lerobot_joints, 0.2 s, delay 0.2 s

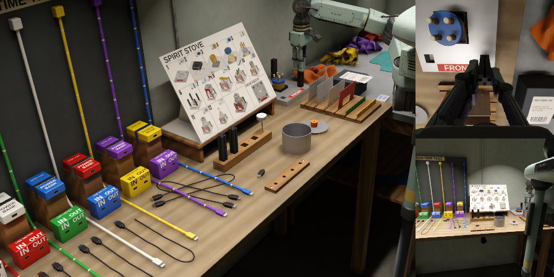R joints 55 103 -76 88 -77 103 -154, 756 -83 974, 1 0 -100, 18 -98 0, 19. Torso joints 618. Base. Camera -483 1326 1703, 70 -52 -49, -63 -78 -8
{"j1.pos": 54.6, "j2.pos": 103.3, "j3.pos": -76.4, "j4.pos": 88.2, "j5.pos": -76.9, "j6.pos": 103.3, "j7.pos": -153.5, "grip.pos": 16, "t1.pos": 617.9, "forward.pos": 0.0, "left.pos": 0.0, "turn_left.pos": 0.0}

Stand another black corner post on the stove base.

{"j1.pos": 54.6, "j2.pos": 103.3, "j3.pos": -76.5, "j4.pos": 88.3, "j5.pos": -77.0, "j6.pos": 103.2, "j7.pos": -153.5, "grip.pos": 24, "t1.pos": 617.7, "forward.pos": 0.1, "left.pos": 0.0, "turn_left.pos": 0.0}
